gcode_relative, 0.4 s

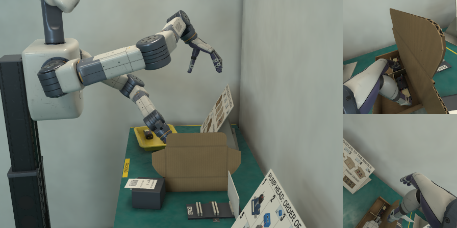R 625 23 471, 0 0 -100, 100 0 0, 96, tips 15 -12 123, 21 106 124, 4 106 125, -13 107 122, -28 104 102. L 509 -79 94, -5 -42 -91, -99 10 0, 92, tips 15 7 124, 24 -100 125, 6 -100 126, -10 -40 64, -21 -39 57. Base. Camera 267 -1666 846, 12 94 -31, 99 -14 -2

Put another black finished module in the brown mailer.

T2 G91 G1 X-1.5 Y12.2 Z2.3 A0.2 B0.1 C2.0 S93.2
T2 M100 (thumb) -0.1 2.8 -0.5
T2 M100 (index) 0.0 -2.5 -0.5
T2 M100 (middle) 0.0 -2.6 0.0
T2 M100 (ring) 0.1 -0.1 1.3
T2 M100 (little) -0.5 -0.1 1.2
